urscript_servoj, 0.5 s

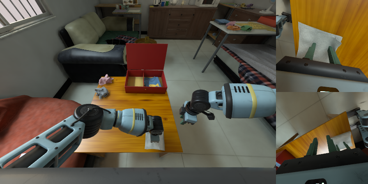R joints 125 51 -125 113 79 -59 -10, 446 -270 688, 0 1 -100, -96 27 0, 30. L joints 93 -6 -110 72 65 -64 -2, 389 -102 555, 0 -5 -100, 100 -2 0, 41. Torso joints 330. Base. Head 0 50. Camera 215 0 1226, 64 0 -77, 0 -100 0
servoj([2.1875, 0.8914, -2.1810, 1.9646, 1.3739, -1.0236, -0.1814]) # right
rq_move(185) # right
servoj([1.6206, -0.1114, -1.9234, 1.2619, 1.1384, -1.1204, -0.0331]) # left
rq_move(160) # left
set_torso([0.330])
set_base([0.000, 0.000, 0.0000])
set_head([-0.0014, 0.8720])

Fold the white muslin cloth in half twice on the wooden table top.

servoj([1.6154, -0.1091, -1.9276, 1.2838, 1.1230, -1.1258, -0.0004]) # left
rq_move(159) # left
set_base([0.000, 0.000, -0.0004])
